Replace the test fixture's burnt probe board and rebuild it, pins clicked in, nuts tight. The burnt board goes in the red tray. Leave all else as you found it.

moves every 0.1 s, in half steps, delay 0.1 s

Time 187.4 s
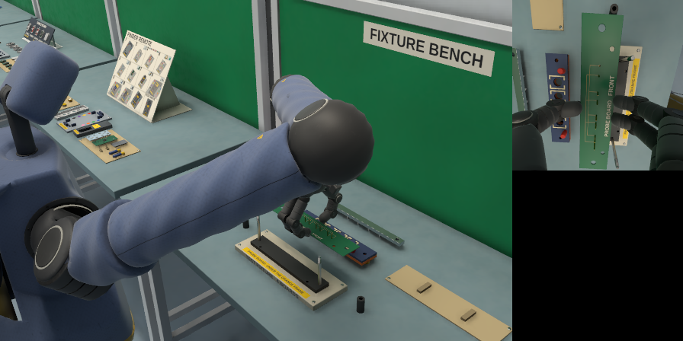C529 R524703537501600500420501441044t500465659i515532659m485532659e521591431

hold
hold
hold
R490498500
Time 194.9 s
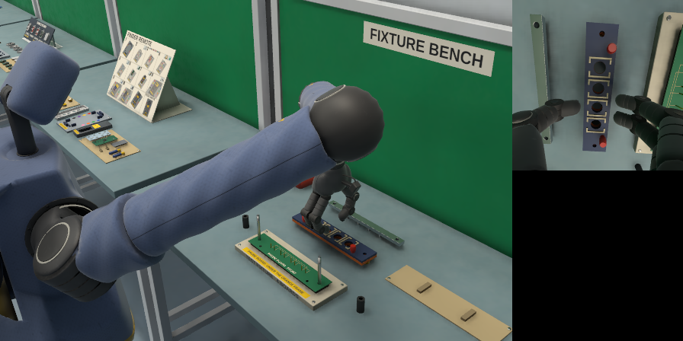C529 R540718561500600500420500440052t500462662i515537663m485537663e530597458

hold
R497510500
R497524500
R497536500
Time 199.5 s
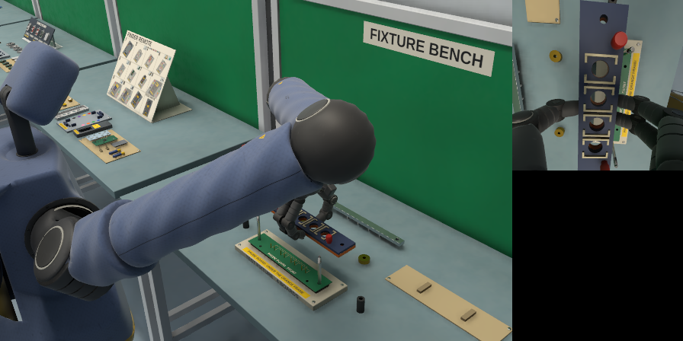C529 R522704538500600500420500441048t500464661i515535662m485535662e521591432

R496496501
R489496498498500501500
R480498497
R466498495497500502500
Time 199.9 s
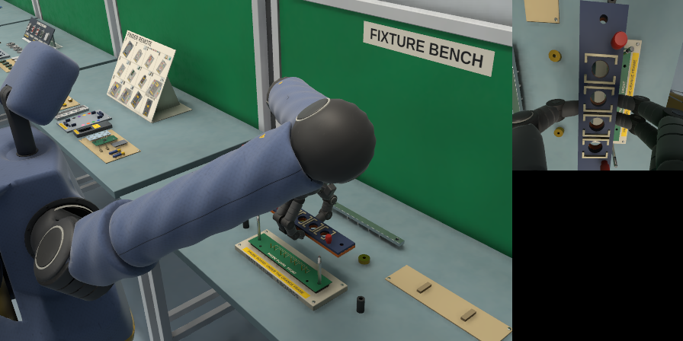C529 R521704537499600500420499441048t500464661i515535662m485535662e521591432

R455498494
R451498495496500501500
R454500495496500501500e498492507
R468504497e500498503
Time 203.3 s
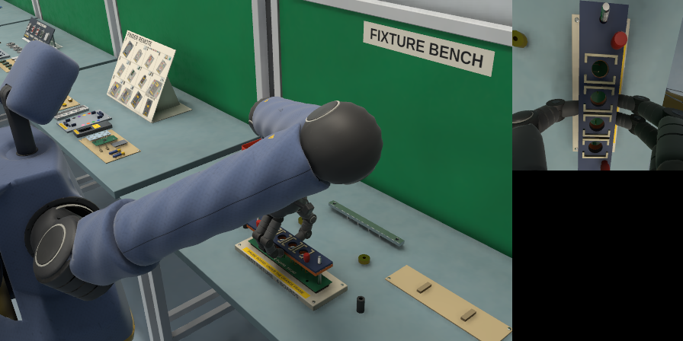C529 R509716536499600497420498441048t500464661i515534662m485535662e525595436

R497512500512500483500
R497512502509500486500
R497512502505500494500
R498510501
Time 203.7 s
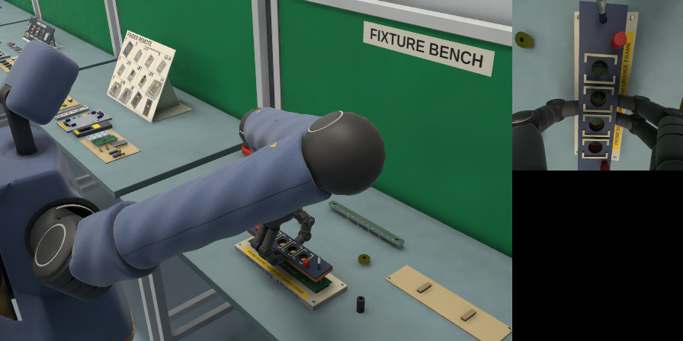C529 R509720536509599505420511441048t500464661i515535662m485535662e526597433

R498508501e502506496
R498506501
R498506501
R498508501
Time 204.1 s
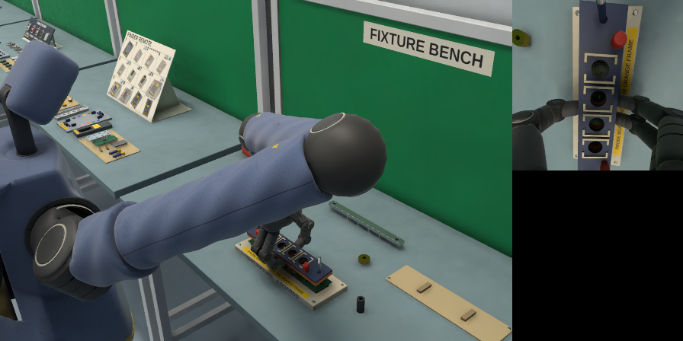C529 R509723536510599506420511441048t500464661i515535662m485535662e526598434

R498508501
R498508501495500504500
R498508501492500509500
R498508501490500513500
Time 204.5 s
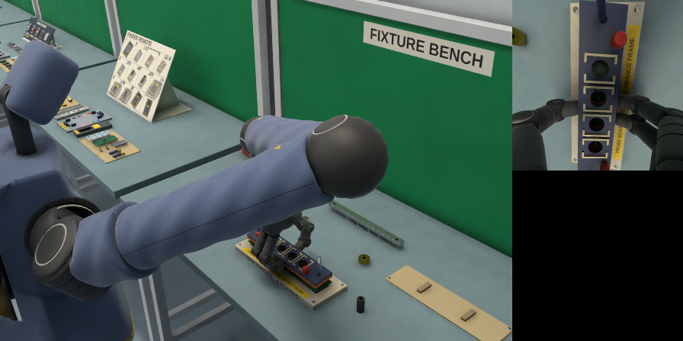C529 R509725536509599505420510441048t500464661i515535662m485535662e527599435

R498506501489500516500
R498506501491500512500
R498504501495500506500
R497500500497500502500
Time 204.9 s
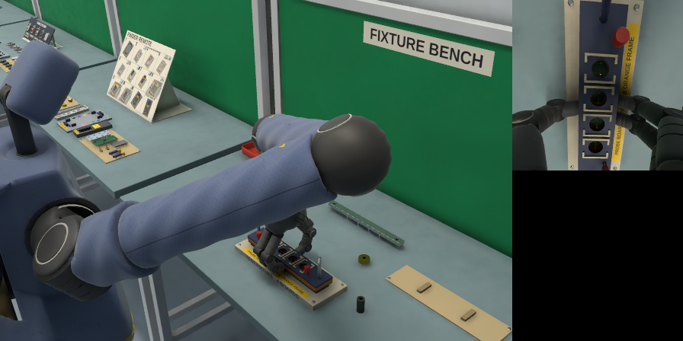C529 R509727536499600498420497440048t500464661i515534662m485535662e529601439

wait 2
R498500501t500512496i500490496m500490496
Rt500504499i500496499m500496499
R497498502t500499501i500500501m500500501
R497490502t500499502i500501503m500501503
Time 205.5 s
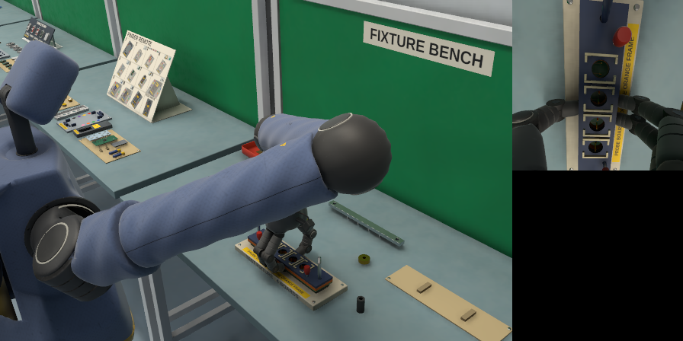C529 R509727536498600497420496440049t500464661i515535662m485535662e529601440

R498476501
R497458500e484478485
R497442500e478470481
R497434500t500500501e478470481
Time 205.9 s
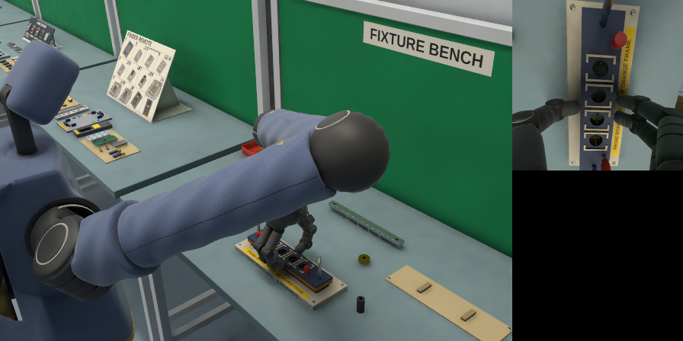C529 R509721536498600497420496440051t500463663i515536665m485537665e526596437

R497436500t500499501e480474483
R497438500500496500500i500501500m500501500e480476483
R499442498500490500500t500499499e480478480
R500452493500482500500
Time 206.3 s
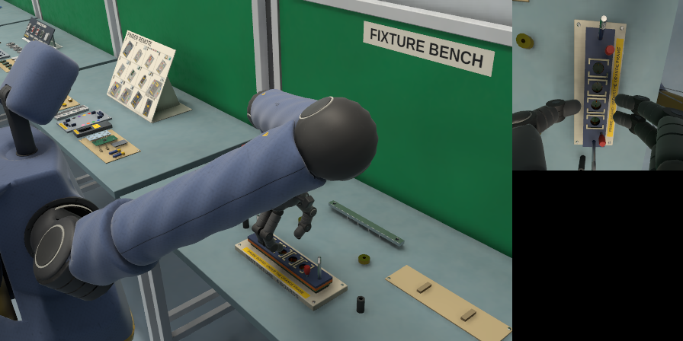C529 R509708535498600497421497439052t500462664i515536665m485537665e521590434

R501466484500476500500
R504480472502470499500
R508490461503468500500
R512502443503466500500e487522432
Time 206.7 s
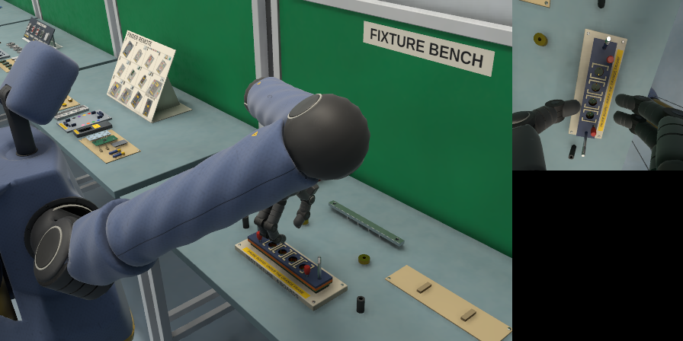C529 R510702531499600498434498425053t500461663i515537665m485537665e518590425

R517510430502466499500
R517510427500468497500
R515510431500470497500
R510506450502472499500e484528442
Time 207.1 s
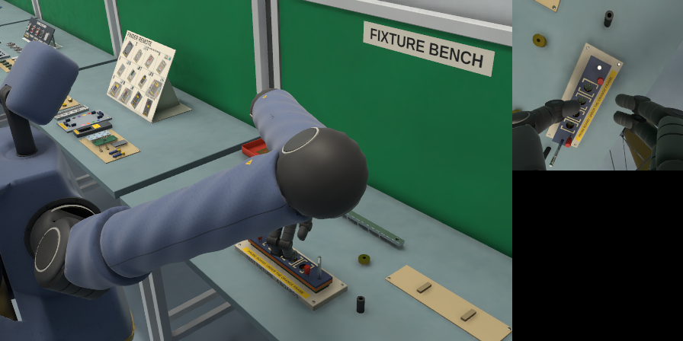C529 R513704518499600500452499412053t500461663i515537665m485537665e516595412

R505504471500476500500e489516463
R502500489499486498500
R499498498
hold
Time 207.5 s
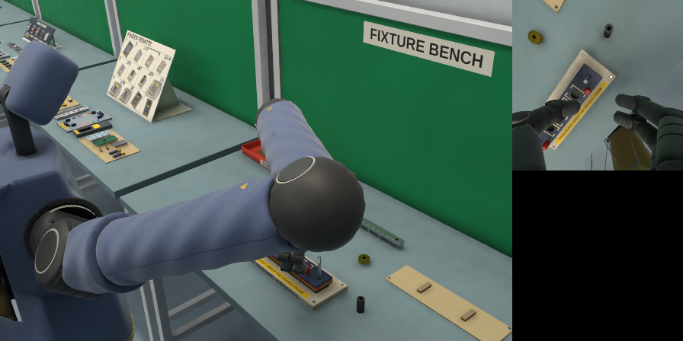C529 R516705510500600501468501405053t500461663i515537665m485537665e513599404

hold
R497500500t500508495i500492495m500492495
R500504500t500512495i500489495m500488495
R500508500t500510497i500490497
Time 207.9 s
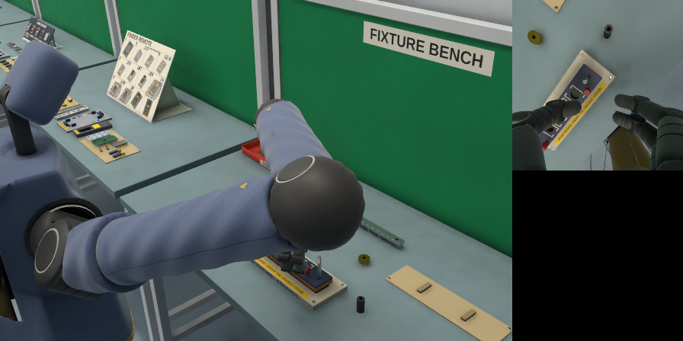C529 R516706510500600500468500405040t500468659i515531661m485531661e513599404

R500508500t500505499i500494499m500494499
R500510500i500495500m500495500
R500510500t500504500i500500499m500501500
R500508500t500507498i500498498m500499499
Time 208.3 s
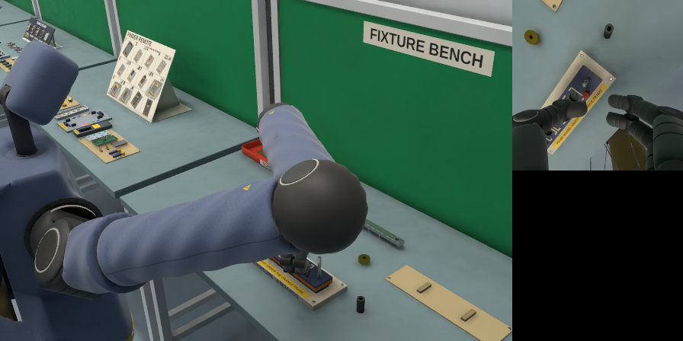C529 R516709510500600500468500405028t500474658i515524660m485524660e515600404

R502508499t500501500i500498500m500498500
R502508499t500501499i500496499m500496499
R500508500t500506497i500492497m500492497
R500508500t500501500i500499500m500499500
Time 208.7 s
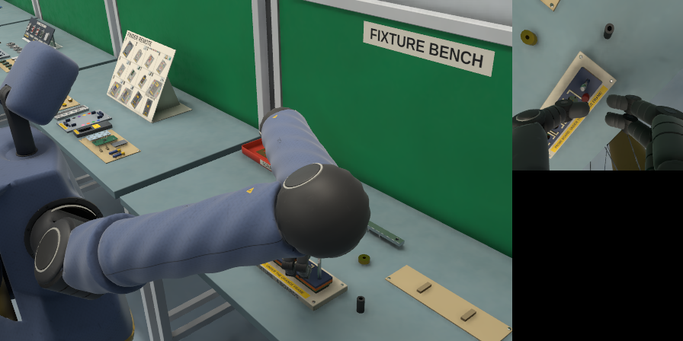C529 R517711509500600500468500405020t500478657i515520658m485521659e515602404

R500510500t500498502i500502502m500502502
R500510500
R498508501m500502501
R497508500i500501500
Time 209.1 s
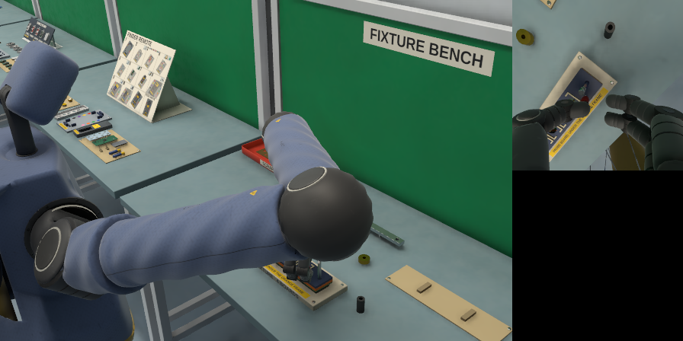C529 R518713509500600500468500405023t500477659i515522660m485522660e516603404

R497508500
R498510501
R497508502
R496508501
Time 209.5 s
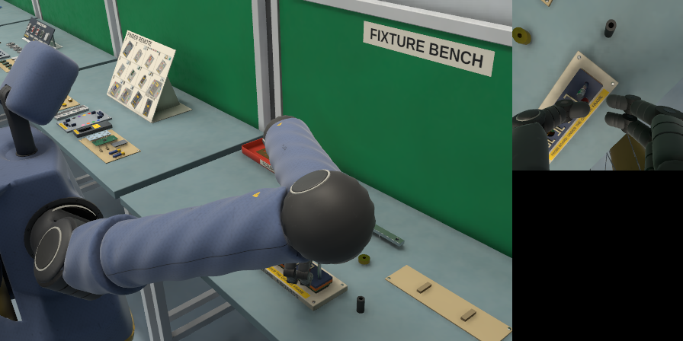C529 R518715509500600500468500405023t500477658i515522660m485522660e517604404

R497510500t500498501
R500512500t500497502
R498514501t500497503e504504505
R500518503t500496505
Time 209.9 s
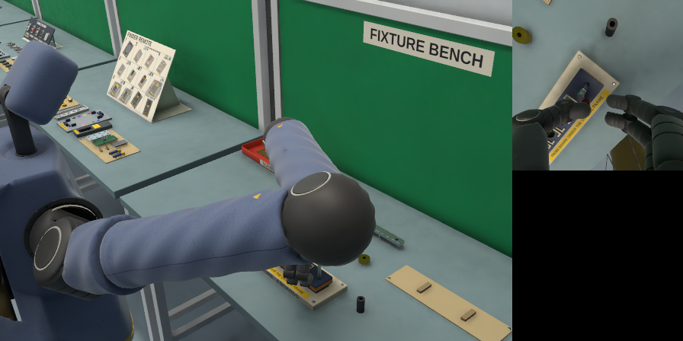C529 R518716510500600501468501405021t500478655i515522660m485522660e517605404

R498518504t500495506
Rt500494507
Rt500493508
R497510500t500493507
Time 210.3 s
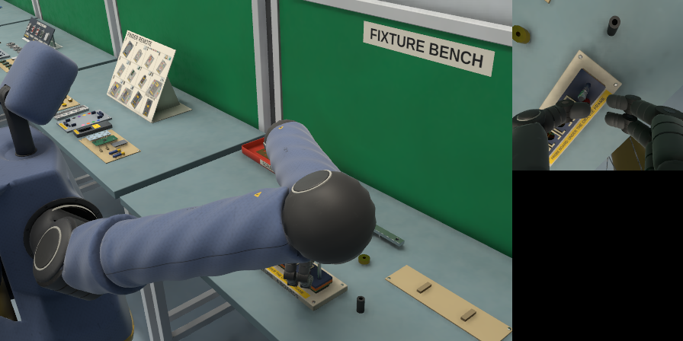C529 R518718510500600501468501405021t500479656i515522660m485522660e518605405

hold
R497506500t500492507
R497496500t500491507
R498484501t500491507
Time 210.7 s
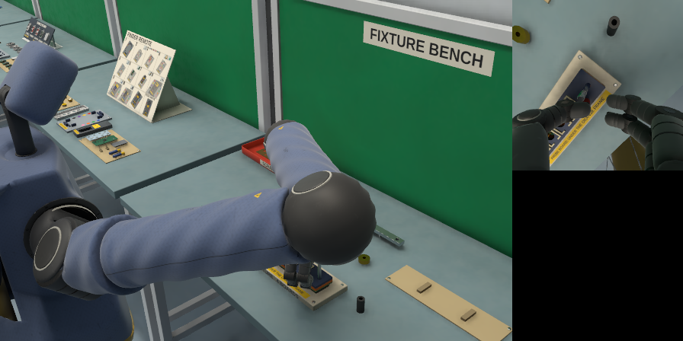C529 R518717510500600501468501405023t500477659i515522660m485522660e517605404

R497464502498506501500
R494446505498514501500e484476499
R487444510498526501500t500504497
R483454518497534500500t500506495
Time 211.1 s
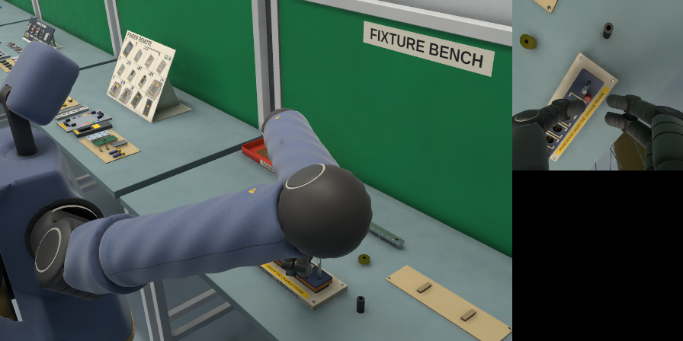C529 R517709511500600501461501408030t500470664i515522660m485522660e516602404

R481468527500540500500
R475478537500544500500
R462490549500546500500t500501499e509476548
R450498563500548500500e514470565
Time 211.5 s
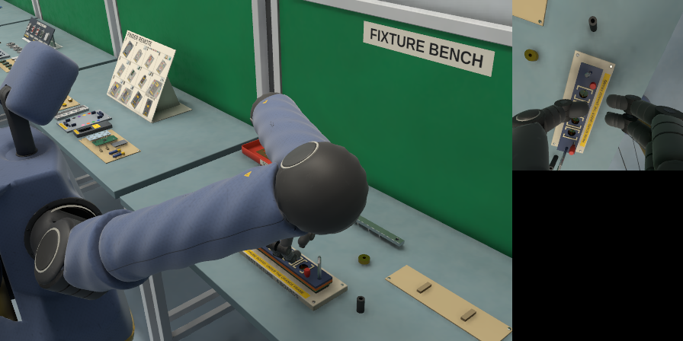C529 R512704519500600500431500427024t500476659i515522660m485522660e516594413

R440502576500550500500e519472581
R435502587501550502500e521476594
R432502592501548502500e519478601
R432502589501548502500e514480602
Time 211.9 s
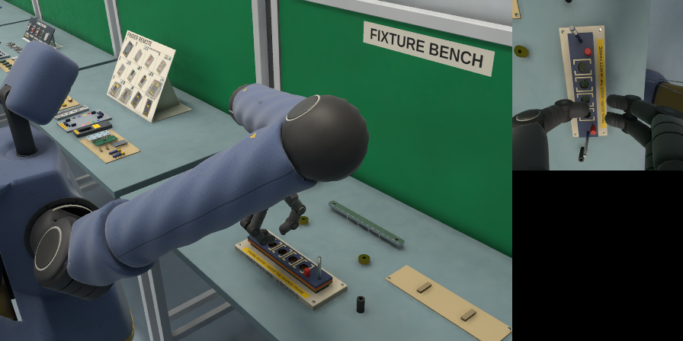C529 R499704536500600499410500457024t500476659i515522660m485522660e519587435

R437502583501546502500e511484594
R446502571503542500500e509490578
R461500552503540500500e508498554
R474500532501534502500e508502527
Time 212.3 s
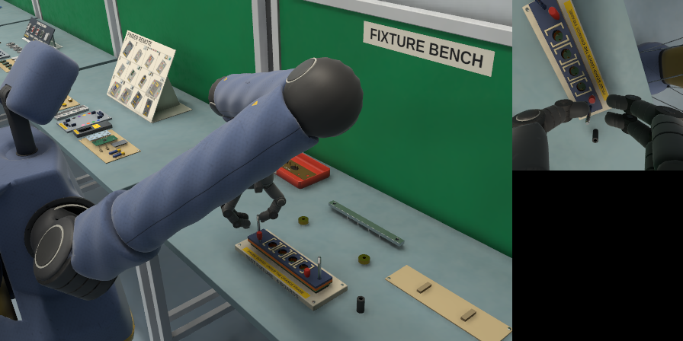C529 R488705550501600499401501485024t500476659i515522660m485522660e520583451

R486498515501520502500
hold
hold
hold
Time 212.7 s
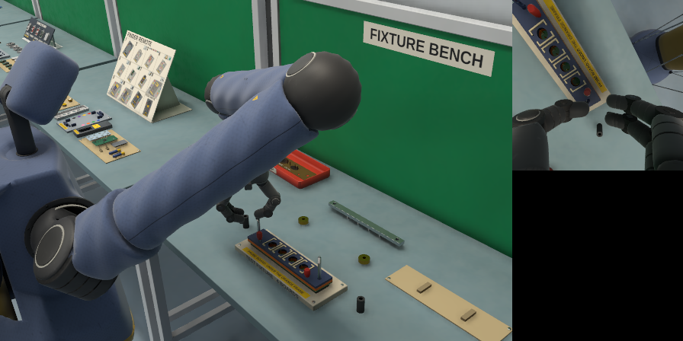C529 R486705553500600500400500497024t500476659i515522660m485522660e520582457

hold
hold
R497500500
hold
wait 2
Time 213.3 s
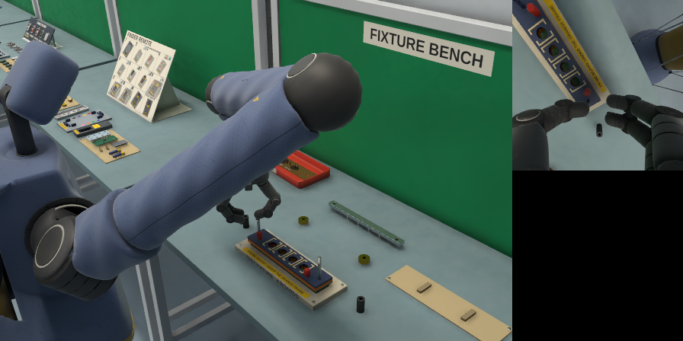C529 R486705553500600500400500497024t500476659i515522660m485522660e521583456

R496506495
R494516489
R494524485
R495526486
R497524492
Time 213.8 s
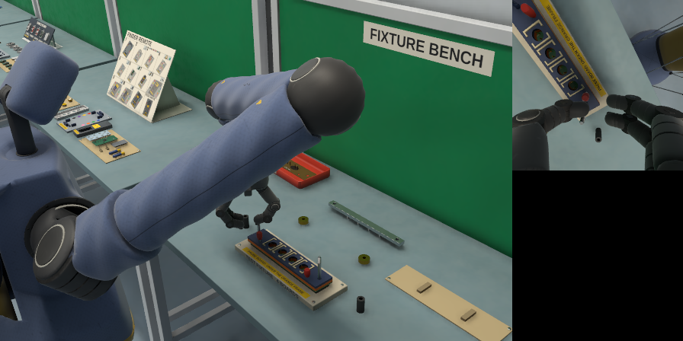C529 R486709551500600500400500497024t500476659i515522660m485522660e522585456

R496520498
R497514502
R498508501
R500502503
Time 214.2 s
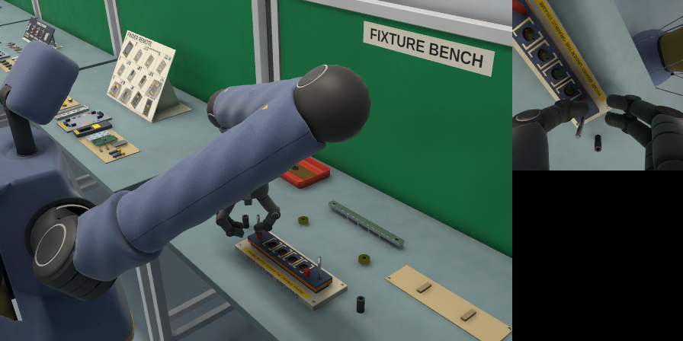C529 R486714550500600500400500497024t500476659i515522660m485522660e524588457

R500502507
R502506509
R502510506
R501514502e506508498
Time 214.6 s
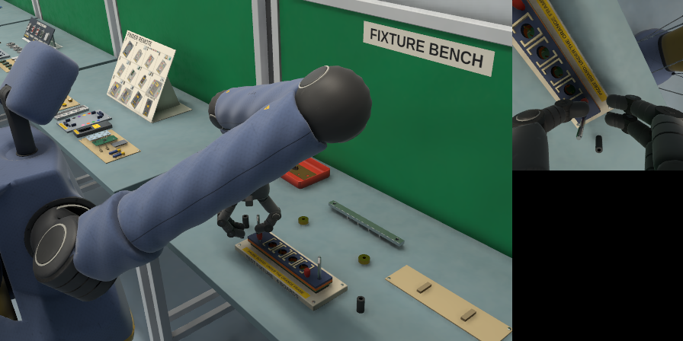C529 R486715551500600500400500497023t500477658i515522660m485522660e525589458

R502518499
R499520498
R499522498t500496505
hold
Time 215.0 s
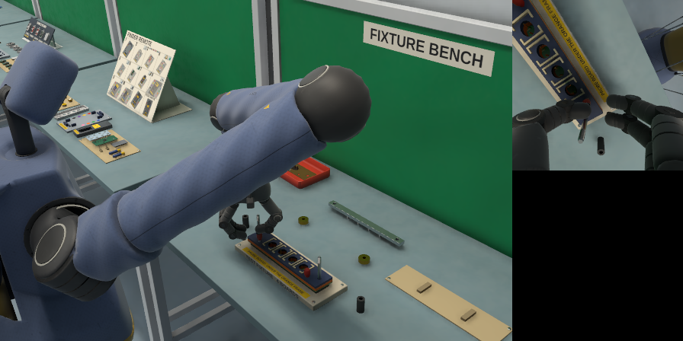C529 R487717551501600500400501497021t500479654i515522660m485522660e525589459

R497516500t500494507
Rt500494507
Rt500493507
R497506500t500491508i500502500m500502500
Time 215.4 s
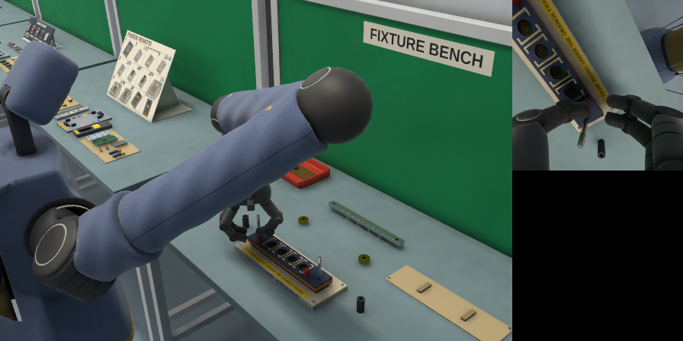C529 R487718551501600500400501497021t500479656i515522660m485522660e525590459

R498496501t500490507
R498482501t500489507
R498462501500504503500
R497446502501506502500t500497501e480476477
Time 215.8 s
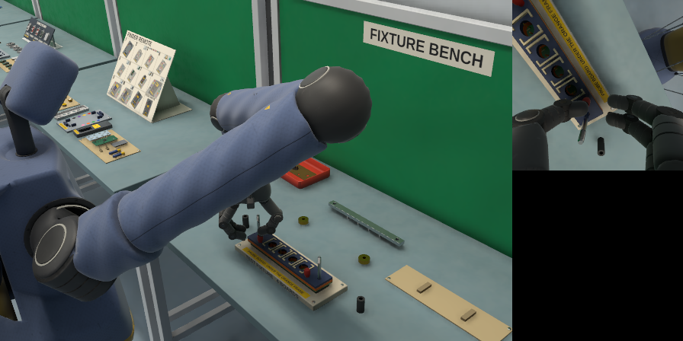C529 R487716551501600500400501497030t500471662i515524660m485524660e525589458

R494442512500508500500t500504497
R493450520500510500500t500506496
R494464532500512500500t500505496
R493476540500514500500
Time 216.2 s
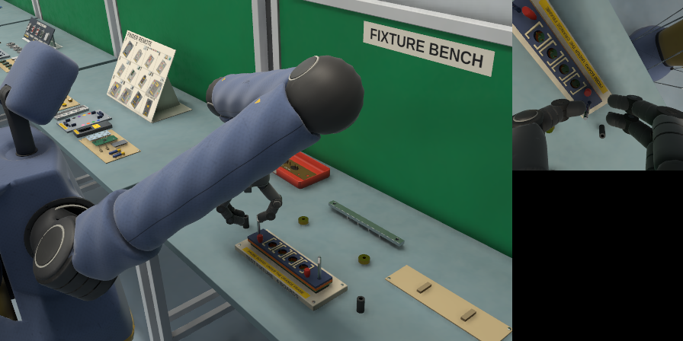C529 R487704554500600500400500504029t500472660i515524660m485524660e521582457

R489486556500514500500e496490551
R488492570500514500500e496492568
R486496581500516500500e498498580
R487500585500516500500e497502582
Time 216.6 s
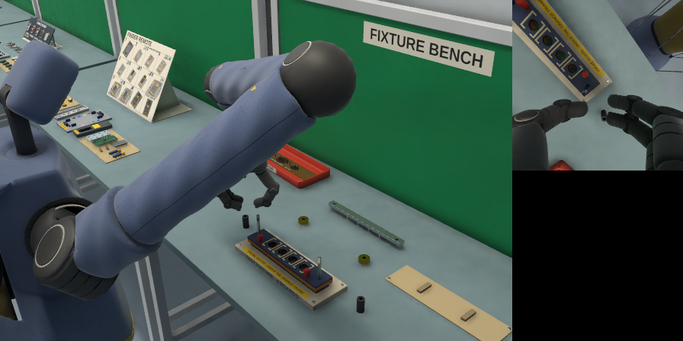C529 R485702567500600500401500515028t500474658i515524660m485524660e519580472

R488504574500516500500
R488508557502514499500
R491518542502514499500
R494528532502514499500
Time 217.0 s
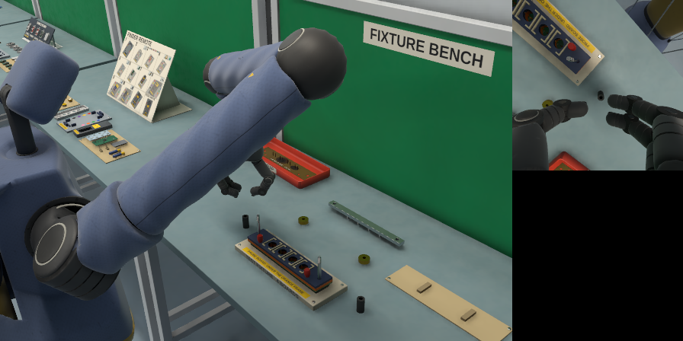C529 R483704582500600499403500526028t500474658i515524660m485524660e519582486

R496540521502514499500
R495546514503514500500e517530522
R496542505501512502500
R497530502500510500500
